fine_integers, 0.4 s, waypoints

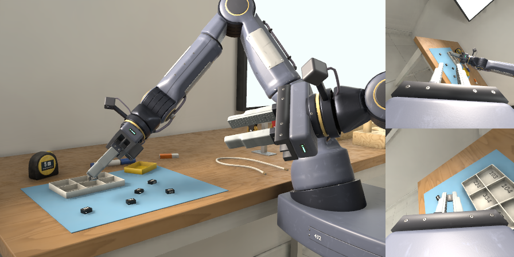R 514 -412 61, 80 11 -59, -17 -90 -40, 13. L 410 -72 185, 47 -85 -25, -58 -51 63, 32. Camera 807 372 280, -57 -81 -15, -82 58 0
51440,-41156,6103,-25219,4891,-12232,1296,40970,-7245,18495,18983,-3400,9438,3165

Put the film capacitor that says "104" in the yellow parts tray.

48778,-41153,7556,-22048,9531,-10080,915,43501,-16274,15554,19969,-95,5913,3166
